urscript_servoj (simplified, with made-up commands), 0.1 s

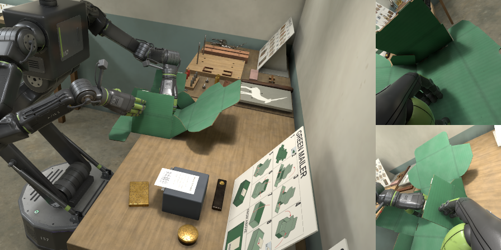R joints 10 51 -12 130 79 -56 68, 382 -112 959, -17 90 -41, 96 6 -26, 96, tips 15 -12 123, 22 105 124, 4 106 125, -12 107 122, -28 104 102. L joints 51 26 -52 94 69 -79 -25, 473 49 840, -2 8 -100, -24 97 9, 36, tips 15 -22 124, 21 -72 125, 4 -73 125, -12 -73 121, -27 -75 109. Torso joints 381. Base. Camera 776 -1059 1507, -14 83 -54, 97 23 10
right: servoj([0.1821, 0.8966, -0.2118, 2.2673, 1.3752, -0.9763, 1.1813])
right: rq_move(0)
right: set_thumb([0.015, -0.012, 0.123])
right: set_index([0.022, 0.105, 0.124])
right: set_middle([0.004, 0.106, 0.125])
right: set_ring([-0.012, 0.107, 0.122])
right: set_little([-0.028, 0.104, 0.102])
left: servoj([0.8930, 0.4562, -0.9048, 1.6389, 1.2028, -1.3703, -0.4312])
left: rq_move(160)
left: set_thumb([0.015, -0.022, 0.124])
left: set_index([0.021, -0.072, 0.125])
left: set_middle([0.004, -0.073, 0.125])
left: set_ring([-0.012, -0.073, 0.121])
left: set_little([-0.027, -0.075, 0.109])
set_torso([0.381])
set_base([0.000, 0.000, 0.0000])

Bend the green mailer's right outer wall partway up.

right: servoj([0.1866, 0.8949, -0.2146, 2.2637, 1.3770, -0.9788, 1.1802])
right: set_middle([0.004, 0.106, 0.126])
right: set_ring([-0.013, 0.107, 0.122])
left: servoj([0.8867, 0.4520, -0.9212, 1.6281, 1.1854, -1.3725, -0.4284])
left: rq_move(143)
left: set_thumb([0.015, -0.021, 0.124])
left: set_index([0.021, -0.085, 0.126])
